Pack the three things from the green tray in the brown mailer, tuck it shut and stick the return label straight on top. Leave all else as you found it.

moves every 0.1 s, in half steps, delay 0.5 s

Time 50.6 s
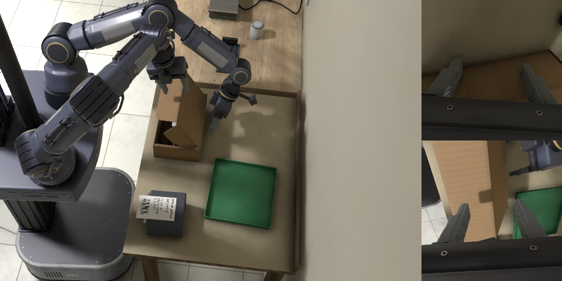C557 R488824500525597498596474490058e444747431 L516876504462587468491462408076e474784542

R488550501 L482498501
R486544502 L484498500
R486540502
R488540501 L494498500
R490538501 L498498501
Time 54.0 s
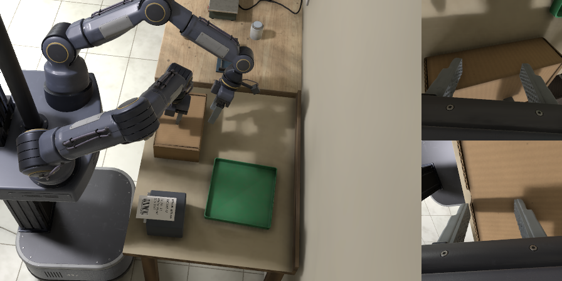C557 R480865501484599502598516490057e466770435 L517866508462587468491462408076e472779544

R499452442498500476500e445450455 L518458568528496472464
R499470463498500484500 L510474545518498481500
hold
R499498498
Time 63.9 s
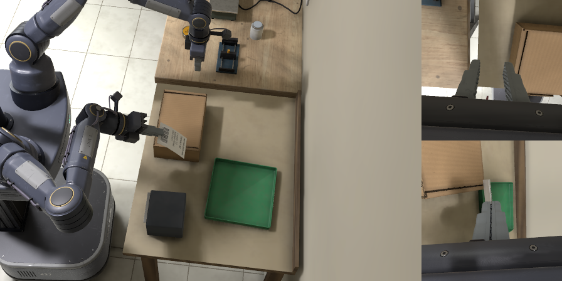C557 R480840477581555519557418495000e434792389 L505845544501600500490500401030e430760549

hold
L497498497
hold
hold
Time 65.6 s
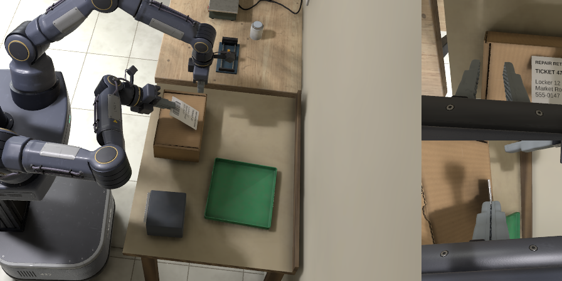C557 R485850504581555518557418495000e449801418 L508854525500600500490500401030e436766538

R488526501 L488520445
R490528501 L489522457501500502500
R494522500 L492524471
L495522489
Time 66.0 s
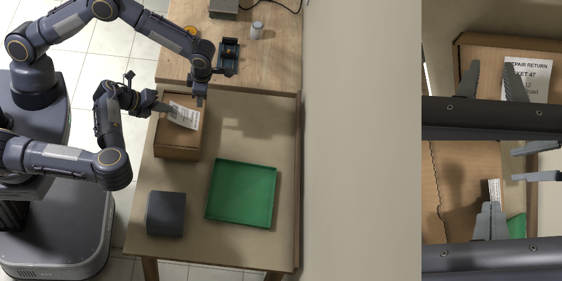C557 R483856504581555519557418495000e450804419 L506858512500600500491500400030e437768532

R496502501500500500512 L498516499
hold
hold
hold
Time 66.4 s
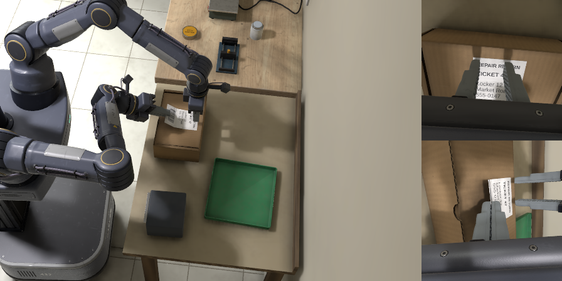C557 R481861504581555519557418495000e451807420 L504863503499600500491500400030e438770526

hold
hold
hold
hold
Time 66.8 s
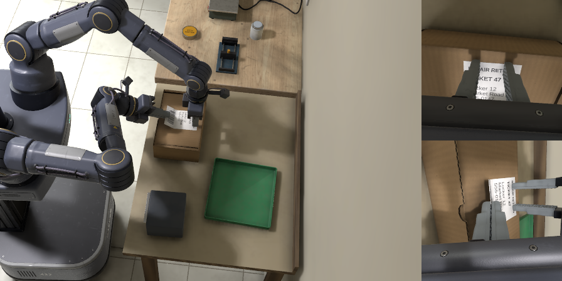C557 R481862504581555519557418495000e451808420 L504865502500600500491500400030e439771526

R487496499e500506500
R468490502e502504508
R449490503e503504518
R439494506
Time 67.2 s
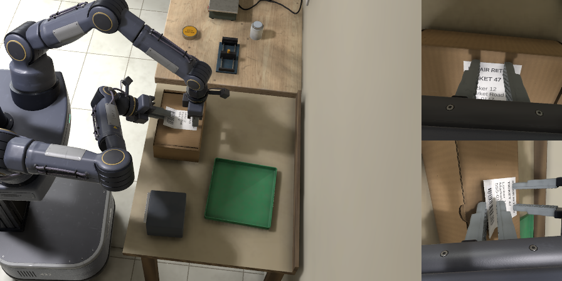C557 R481862504581555519557418495012e451808420 L504865502500600500491500400030e439771526

R448514505
R466536505
R486550502
R504546499
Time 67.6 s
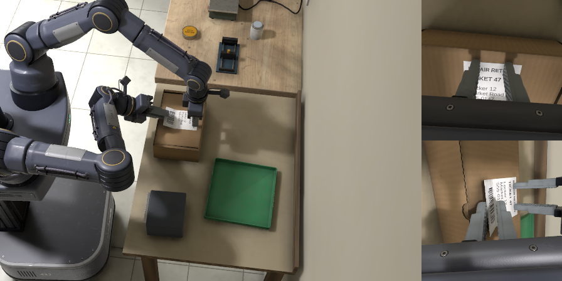C557 R477861504581555519557418495012e451808422 L504865502499600500491500400030e439771526

R512530497e500522494
R506514498e500518492
Re499506498
hold
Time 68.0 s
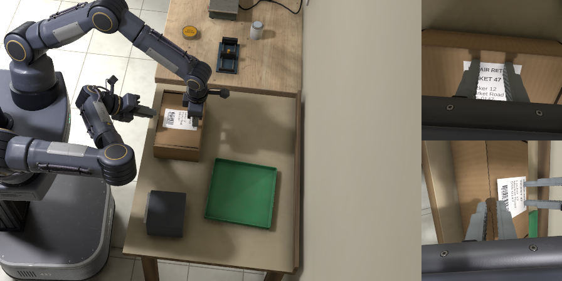C557 R468866505581555519557418495012e452812427 L504865502500600500491500400030e439771526

hold
L488504501
R500498500 L472504503
L456504505
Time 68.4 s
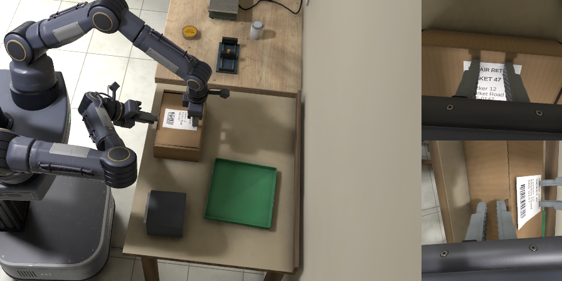C557 R470871505581555519557418495012e452815426 L504865502500600500491500400030e439771526

L450504505
L450502505501500502500
L452502504
L452502506
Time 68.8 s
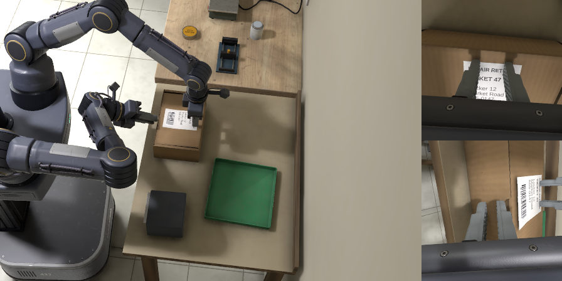C557 R469871505581555519557418495012e452815426 L504865502500600500491500400030e438769527

L453502504
L453502504
L453502504
L453502504
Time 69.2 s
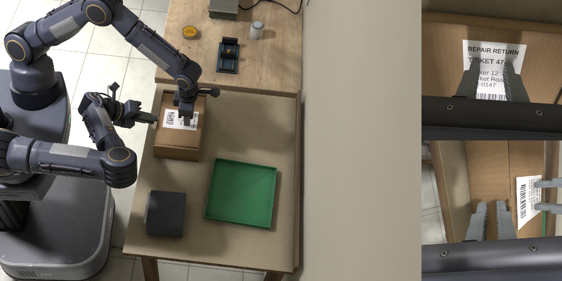C557 R470871505581555519557418495012e452815426 L495866502501600500491500400030e433763528

L455502503
L464500503
L480500503
hold
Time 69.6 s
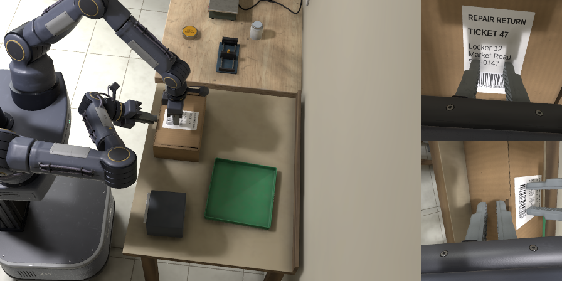C557 R470871505581555519557418495012e452815426 L486866503501600500491500400030e429758529

hold
R487490489 L502464516500500500540
R474480474501500502540 L507432535
R472468458499502511540 L515424558
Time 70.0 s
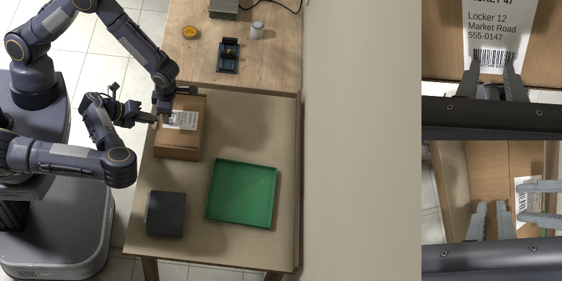C557 R470871505581555519557418495012e452815426 L478866504500600500491500400030e426755530

R484464446495504522540e485464434 L524442574
R494460439496504530540 L530452583
R497456435495504535540 L531454587
R497454435495504535530e460450411 L528454584
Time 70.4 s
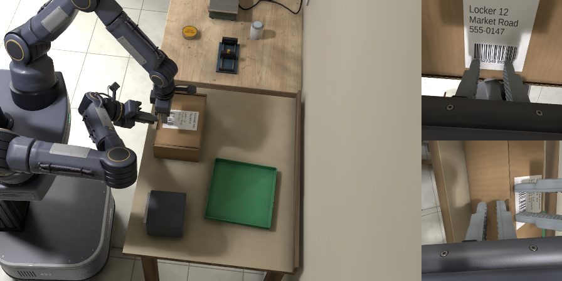C557 R468870503581555519557418495012e452813424 L479862506500600500491500400030e423752533

R497454433495504535500e455458417 L529454586
R497454433495506535500e454460425 L531454585
R495454433494506533500e454464436 L527458580
R495454433494504533500e454470442 L516472554
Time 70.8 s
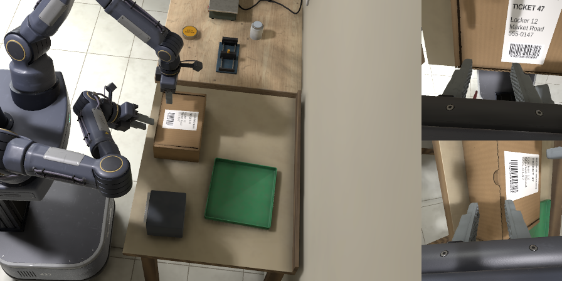C557 R466863492572568516569428495048e447804409 L484850521500600500491500400064e420750542

R494458439496504532500e461480452
R496472462497502521500
R496488485
hold
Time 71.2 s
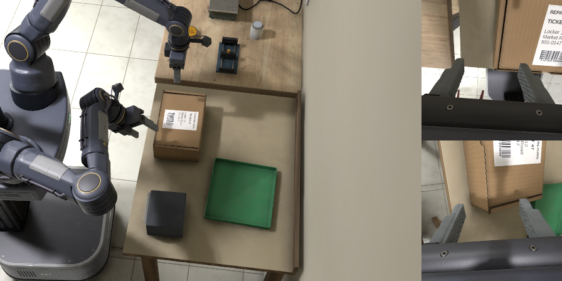C557 R465853478553584511585447495071e438796393 L490841539500600500491500400070e419750550

hold
hold
hold
hold
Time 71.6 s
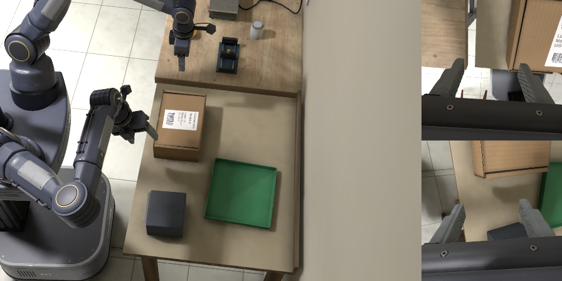C557 R465846468538592508593463495071e432793386 L492839543500600500491500400070e419750550

hold
R497500503
hold
R498500501
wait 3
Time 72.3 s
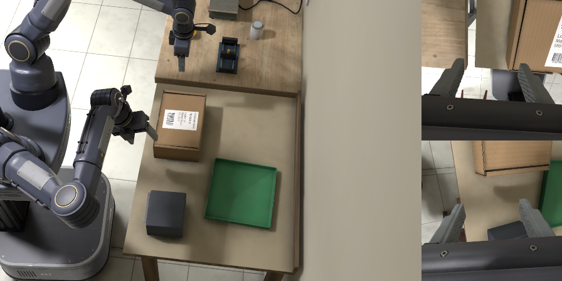C557 R465846468538592508593463495071e432793387 L492839543500600500491500400070e419750550

hold
hold
hold
hold
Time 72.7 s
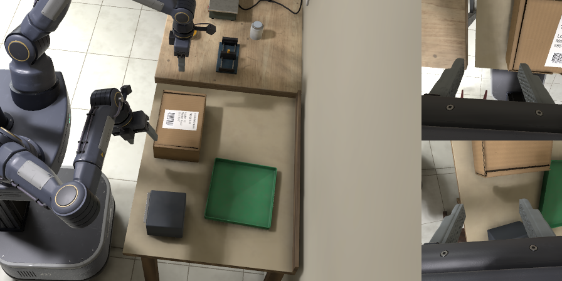C557 R465846469538592507593463495071e432793387 L492839543500600500491500400070e419750550

hold
hold
hold
hold
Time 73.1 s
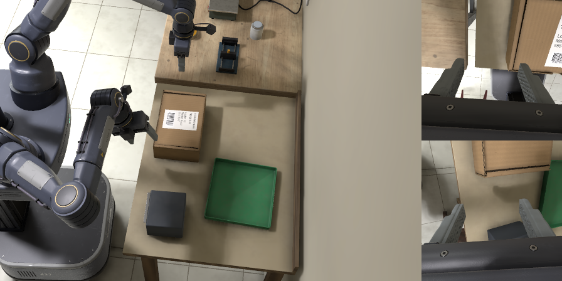C557 R465846469538592508593463495071e432793387 L492839543500600500491500400070e419750550

done
